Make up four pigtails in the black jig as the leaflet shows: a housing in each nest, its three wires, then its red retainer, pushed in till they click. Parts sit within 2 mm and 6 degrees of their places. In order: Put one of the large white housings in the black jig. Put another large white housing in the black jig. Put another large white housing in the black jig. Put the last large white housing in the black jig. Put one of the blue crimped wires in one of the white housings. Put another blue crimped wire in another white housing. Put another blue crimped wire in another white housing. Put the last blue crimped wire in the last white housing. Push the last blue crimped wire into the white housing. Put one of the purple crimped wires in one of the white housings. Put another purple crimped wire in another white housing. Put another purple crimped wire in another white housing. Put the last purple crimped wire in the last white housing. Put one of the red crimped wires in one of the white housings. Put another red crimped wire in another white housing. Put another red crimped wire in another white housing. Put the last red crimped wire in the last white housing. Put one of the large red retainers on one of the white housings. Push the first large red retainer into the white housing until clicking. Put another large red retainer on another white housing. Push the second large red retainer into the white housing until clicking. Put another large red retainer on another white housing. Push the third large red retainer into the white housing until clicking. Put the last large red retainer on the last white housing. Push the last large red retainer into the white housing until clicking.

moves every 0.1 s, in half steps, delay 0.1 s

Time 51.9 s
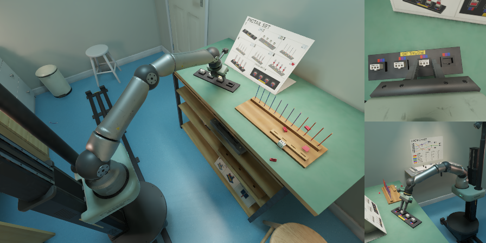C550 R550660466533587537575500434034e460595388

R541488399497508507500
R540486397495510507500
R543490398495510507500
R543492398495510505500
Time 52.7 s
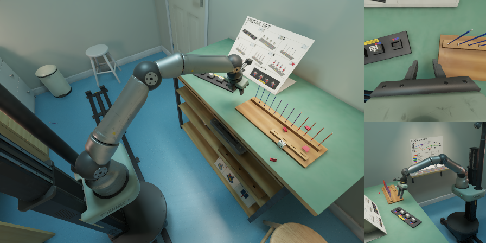C550 R568655422529592528564502423038e469585371

R542500396495510505500
R543502398495510505500
R543504398497510505500
R541504399497510505500
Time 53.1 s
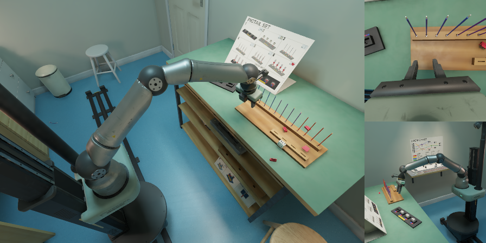C550 R577656399528593522558502419038e475585362

R542506396495510505500
R543510398495510505500e536524467
R543514398495510503500
R541514399495510503500
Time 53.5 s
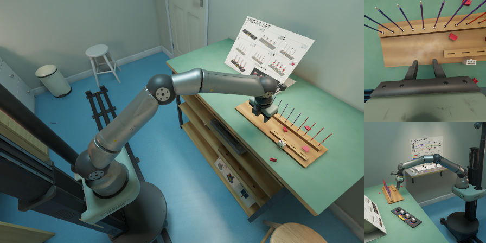C550 R586658376526595517552502414038e483589354

R541512399495510505500
R540514403497510505500
R530512424497508503500
R521506448
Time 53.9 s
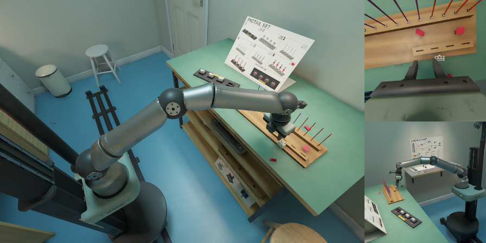C550 R595661354523596513545501411038e491597345

R511502475498502500500
hold
hold
hold
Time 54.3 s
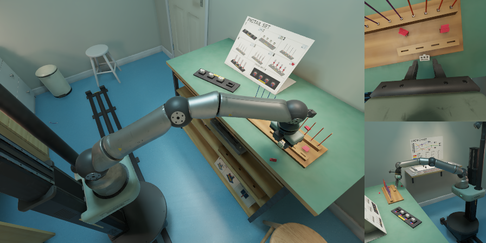C550 R597661350523597511544500410038e493598343

hold
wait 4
R502516502
R505532503502500500500
R505534503
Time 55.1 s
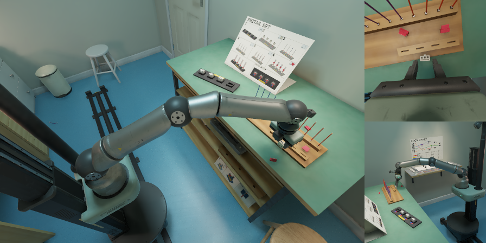C550 R597663350523597511544500410038e493600343

R502524502
R502514502
R500506500
hold
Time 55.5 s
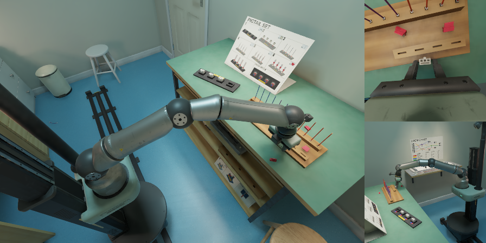C550 R598668350523597512544500410038e494601343

R500500500500500500462
hold
R500500500
hold
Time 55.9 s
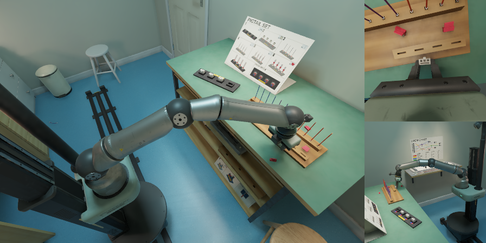C550 R598668350523597512544500410027e494601343

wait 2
R498476498
R494458501500504500500
R482464512500516502500
R471486527499528504500
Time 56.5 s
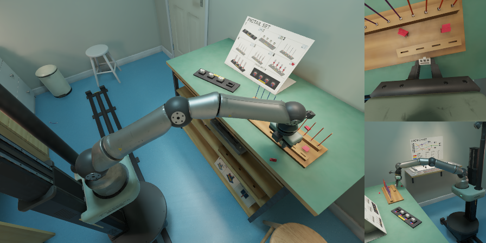C550 R596662351523597511539501408027e492597344

R466496532499534504500
R467502534499536504500e472482549
R466506532499536504500e472490549
R465506537499536504500
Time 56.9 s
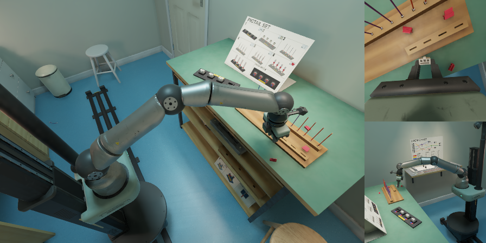C550 R588662359522597504513501401027e486593354

R465506535499536504500
R467506534499534504500
R466506532498534502500
R467506534498536500500
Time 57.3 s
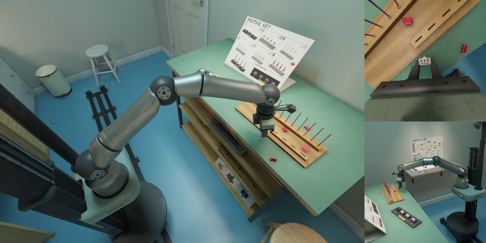C550 R581663366520598498486501401027e480591363

R467506536498536500500
R467506534498536500500
R466506532498536500500
R465508535498536500500
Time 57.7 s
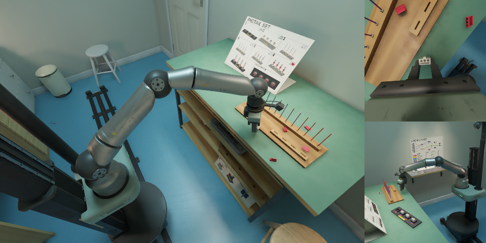C550 R573664374519598491459499409027e474591371

R467506534498536498500
R467506534498534498500
R467506534498534498500
R467506534497536497500
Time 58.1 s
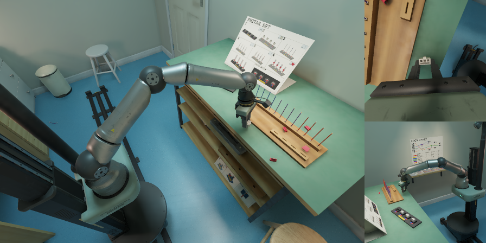C550 R566666381516597485436499423027e468592379

R467506534497536497500
R467506534497534497500e471516537
R470508531497532497500
R473512527499528496500
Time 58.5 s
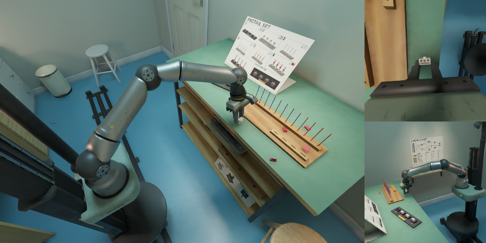C550 R559667389514597478418500443027e462595387

R485518514500516498500
R495520505
R500514502
hold
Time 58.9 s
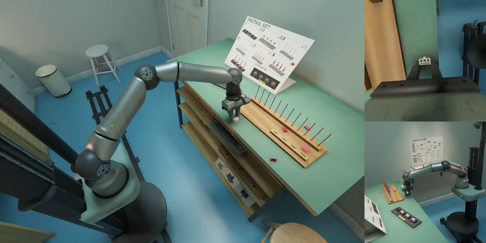C550 R557671391514596477414500449027e461597389

R500500500
hold
R500500500500500500511
hold
hold
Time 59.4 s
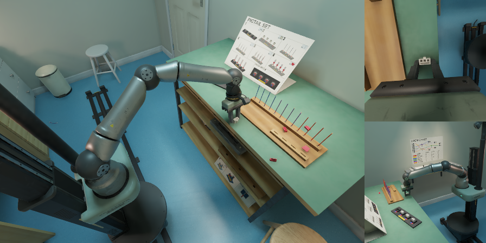C550 R557671391514596477414500449038e461597389

hold
R498478502
R497458505505500503500
R498462502516500509500
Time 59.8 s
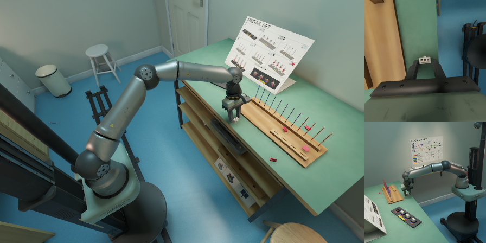C550 R556666391513597479414500449038e461595388

R502482498526502515500
R501492496531502518500
R502496498533500519500
R502496498533500519500
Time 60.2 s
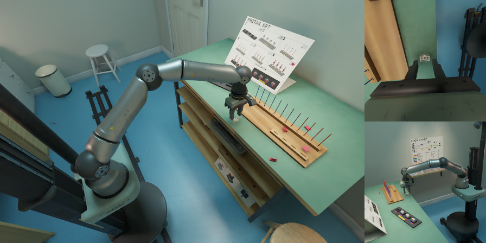C550 R557664391501600500414501450038e468590378

R502496498531500520500
R502496498531500520500
R503498497533500519500
R501496496533500519500
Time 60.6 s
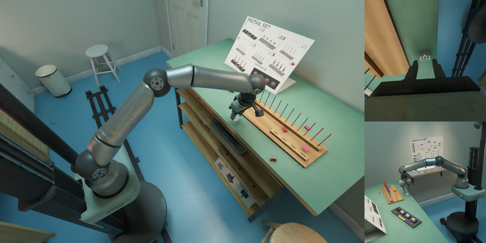C550 R557663390486596524413500450038e477590368

R502496498533498519500e536518461
R502496498533500517500
R502496498531500518500
R501494496531500520500
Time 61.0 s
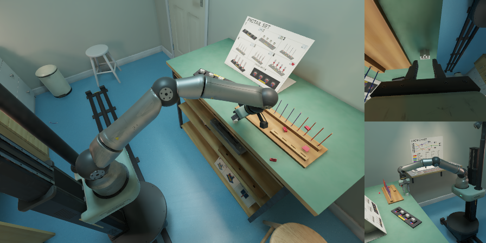C550 R557662390474585546414500449038e484594359

R503496495531500518500
R503496495524500515500
R502496498517500511500
hold
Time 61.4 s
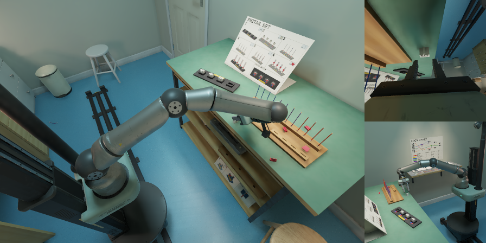C550 R558661389465572560414500449038e490599351

hold
hold
hold
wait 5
R497514505502500500500
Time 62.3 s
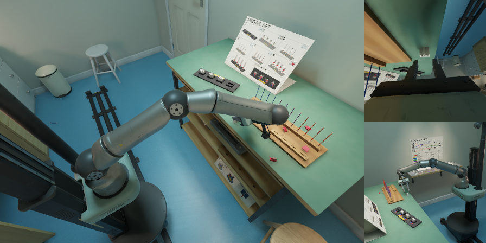C550 R558661389464571561414500450038e490599351

R494528512
R492530512
R494524510
hold
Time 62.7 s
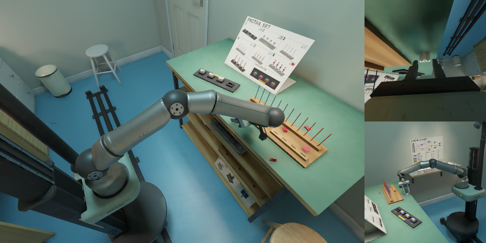C550 R557667391465570561414501450038e490600353

R500504502
R500500500500500502463
hold
R500500500500500500500
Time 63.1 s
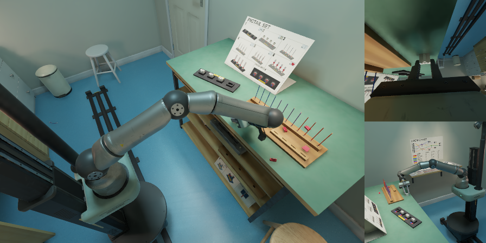C550 R556667391464570562414500450027e491601353

hold
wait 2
R505478493
R507458494502502500500
R508462525508514500500
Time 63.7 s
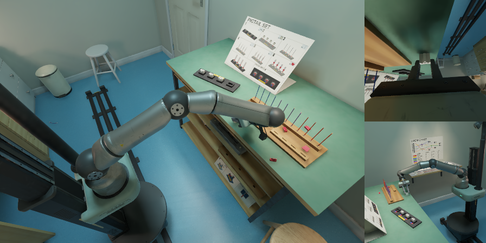C550 R557662390465570562413501450027e490599351

R508478564515526503500
R508490580517530502500
R506496581515534501500e472474529
R505496577512536499500e467470534
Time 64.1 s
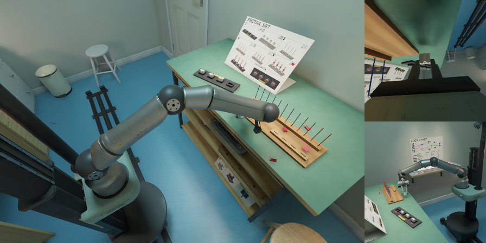C550 R559659406479562576405504470027e486594355

R507496574510536498500
R508496570505536497500
R506498570503536497500
R505498567502536498500
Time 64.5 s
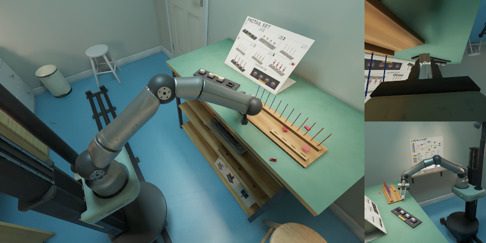C550 R560659422501558582400506498027e478588362

R506498564500536498500
R506498564498538500500
R506498564496538501500
R506498562495536503500e457498547
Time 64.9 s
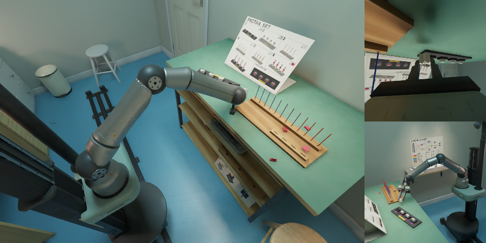C550 R562658436524559577403506525027e469584370

R506500562493536506500
R504500565491536506500
R504500563492534508500
R503500561492532510500
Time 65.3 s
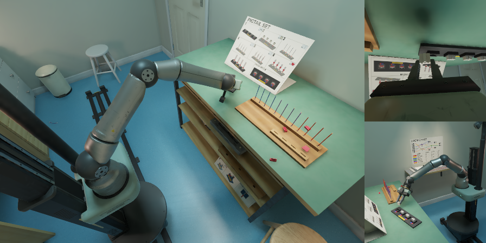C550 R563658450539565565413503550027e461587381

R505502556492532512500
R501506543494524508500
R502514526497514505500
R503510512498508502500
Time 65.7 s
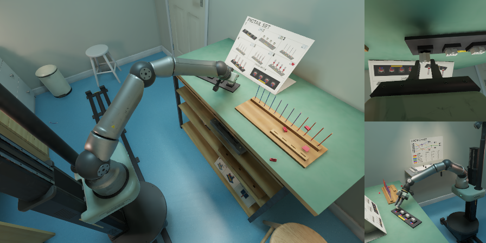C550 R564660460546570555423500564026e457596390

R501504504
hold
hold
hold
hold
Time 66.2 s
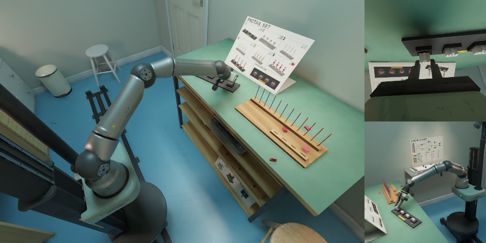C550 R564660460546571554424500565026e457596391

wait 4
R500502500
R500506500502498500500
R500512500
R500516498500500500500
R500520500
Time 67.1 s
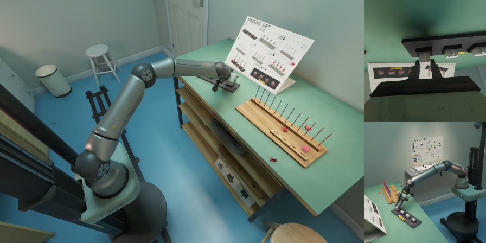C550 R564662460546570554424500565026e458597391

R500512500
hold
hold
R502500500500500500510
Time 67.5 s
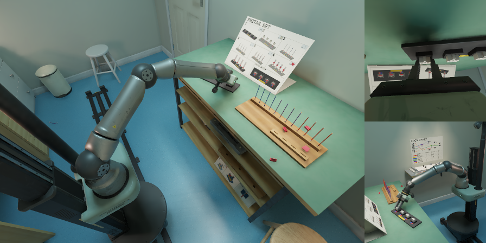C550 R564664460546570554424500565026e458597391

R502500500500500500508
hold
hold
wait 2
R494480493498498500500
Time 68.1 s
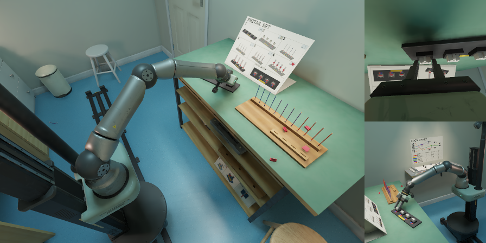C550 R564664460546570554424500565034e458597391

R490462484496494499500
R496470480487486495500
R504492483477480491478
R509504484475476489500
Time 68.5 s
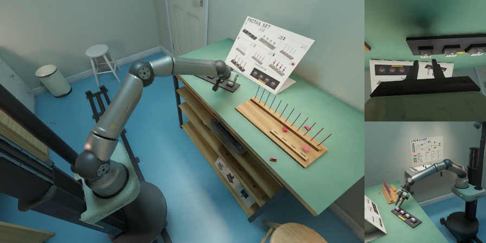C550 R563659457544573552419507559034e457594390

R508500482475474489500
R510502481475474489500
R509502484477474489500
R509502484479472488500e510510500
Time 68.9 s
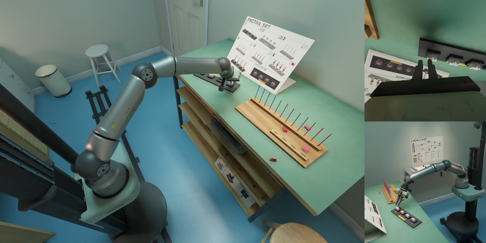C550 R565659453541579546411524539012e460596389

R510500481481472488500
R510500481480470486500
R510500481482470486500
R509500484482470486500
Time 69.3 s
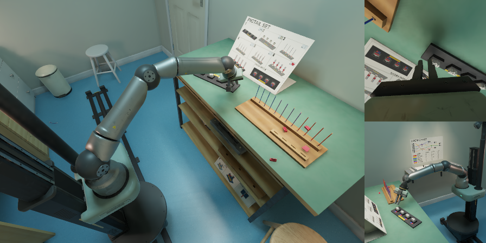C550 R567659449539581543408537514012e462597388

R509500484482472486500
R511502483482472486500
R511502483484470485500
R508502482484470485500
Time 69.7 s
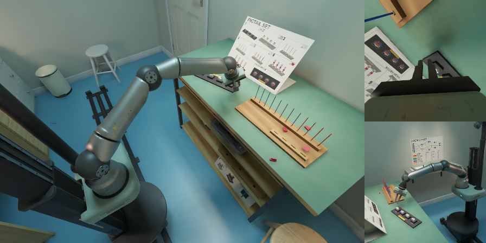C550 R569659445539583541413547488012e464596386

R508500482484470485500
R511500483484470485500
R511500483484470485500
R509498484484470485500
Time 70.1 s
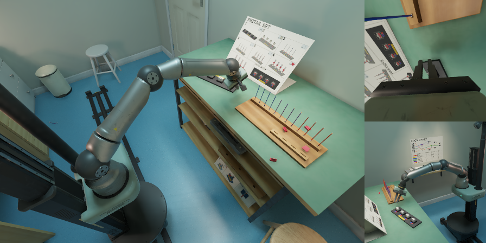C550 R571660441539583540425554462012e466595383

R510500481486470483500
R511500483486470483500
R509502484486470485500
R511502483486470483500
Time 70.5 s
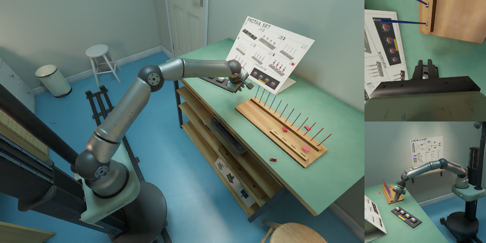C550 R573659438540582540443557440012e467593381

R510500481486470483500
R509500484486470483500e501494494
R511500483486472483500e501496494
R509500484485472481500
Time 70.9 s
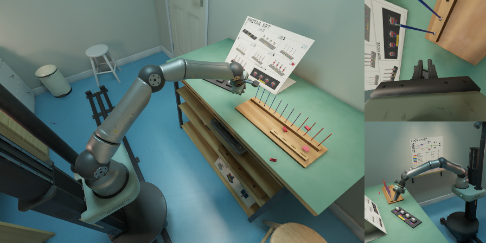C550 R575660434542581540467555424012e468592379

R510500481485472481500
R509500484487472480500
R509500486487470480500
R511500483487472480500
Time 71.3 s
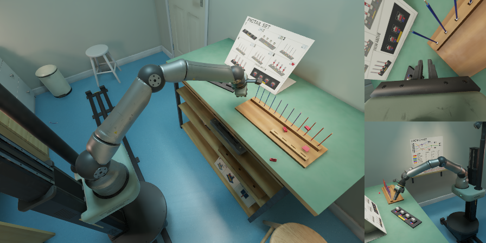C550 R577660430545579541493550414012e469589375

R511500483487474478500
R511500483487474478500
R509498486487472478500
R511500483486474476500
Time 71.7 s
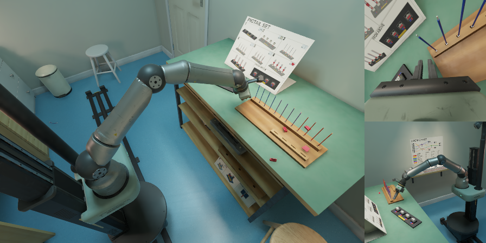C550 R580660426549576544519540410012e471586370

R509498484488474476500
R509500486488476474500
R511500485490478472500
R509500486491478471500
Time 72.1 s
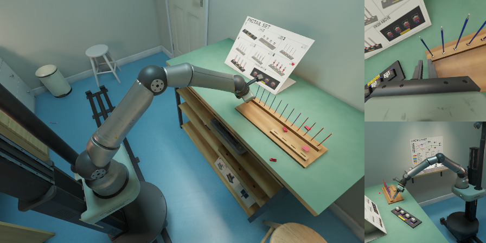C550 R582659423555570547542525413012e474583362

R511500483491480471500
R509498486491480471500
R508500488492480473500
R510500492493484479500
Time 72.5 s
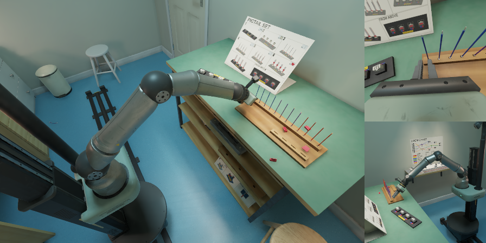C550 R584660420561560551559508420012e481582346

R510496500496488484500
R505500503498494492500
hold
R498500502
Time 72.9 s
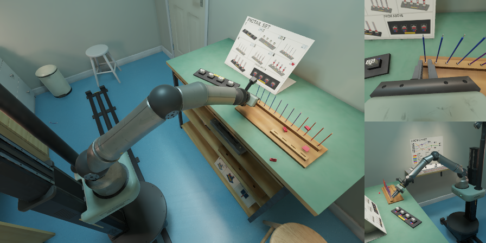C550 R586659419563556554565500424012e485584339

hold
hold
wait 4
R505500505
R510500508
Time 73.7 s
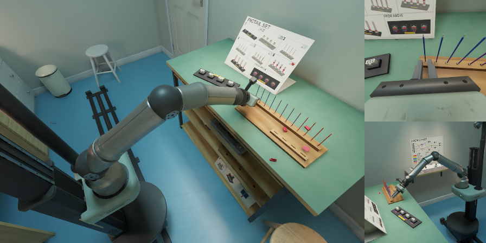C550 R586659419563556554565500424012e485584340

R508502510
R508504508
hold
hold
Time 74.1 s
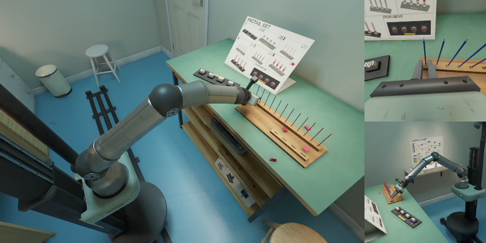C550 R588660421563556554565500424012e485586343

hold
R500500500500500500488
hold
hold
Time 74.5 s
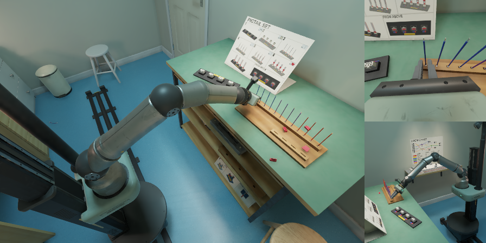C550 R588660421563556554565500424002e485586343

hold
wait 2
R500488500
R500478498
R500474498
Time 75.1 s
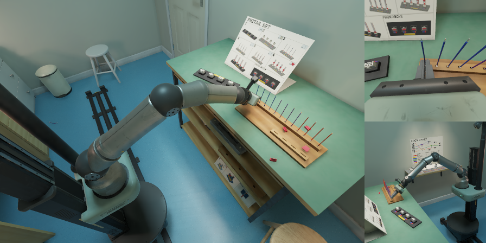C550 R588658421563556554565500424002e484584344

R498476500
R487474505497500503500
R472476512494500508500
R453486535487500515500
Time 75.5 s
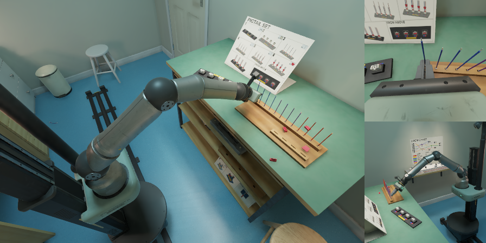C550 R586653422562558553565500424002e478580350

R440498552482502522500
R431500567481502523500
R428500570482502520500
R428502574487502515500
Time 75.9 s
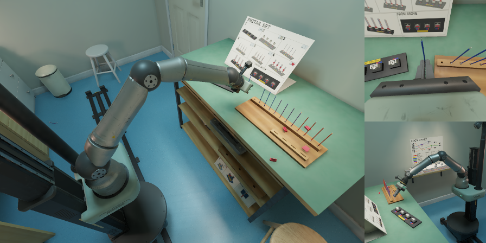C550 R572652434552572545565501424002e463580372

R428502574492500510500
R426504574494500508500
R426502574
R428500574
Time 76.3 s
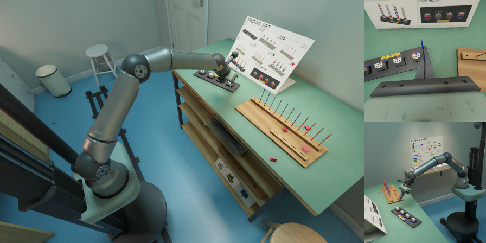C550 R556652450547579540564501423002e453581382

R428500572
R428500574503500495500
R429500575506500492500
R430500573510498488500
